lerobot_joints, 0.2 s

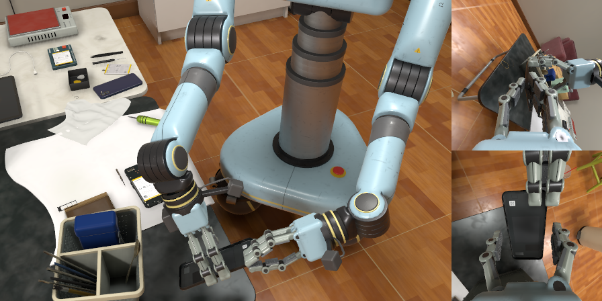R joints 51 -11 46 18 -78 62, 644 -33 132, 10 44 -89, 84 45 31, 88. L joints 30 -3 62 70 -52 151, 637 33 153, 54 -77 -33, -27 -53 80, 6. Torso joints 211. Camera 1068 156 852, -68 -27 -69, -37 93 0
{"right_j1.pos": 51.1, "right_j2.pos": -10.6, "right_j3.pos": 46.3, "right_j4.pos": 17.7, "right_j5.pos": -77.7, "right_j6.pos": 62.2, "right_grip.pos": 84, "left_j1.pos": 29.5, "left_j2.pos": -3.5, "left_j3.pos": 62.3, "left_j4.pos": 70.0, "left_j5.pos": -52.2, "left_j6.pos": 150.7, "left_grip.pos": 6, "t1.pos": 210.8}

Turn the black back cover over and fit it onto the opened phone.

{"right_j1.pos": 50.3, "right_j2.pos": -10.2, "right_j3.pos": 49.9, "right_j4.pos": 17.8, "right_j5.pos": -80.5, "right_j6.pos": 62.8, "right_grip.pos": 84, "left_j1.pos": 29.7, "left_j2.pos": -3.4, "left_j3.pos": 62.2, "left_j4.pos": 70.0, "left_j5.pos": -52.4, "left_j6.pos": 130.0, "left_grip.pos": 0, "t1.pos": 210.8}
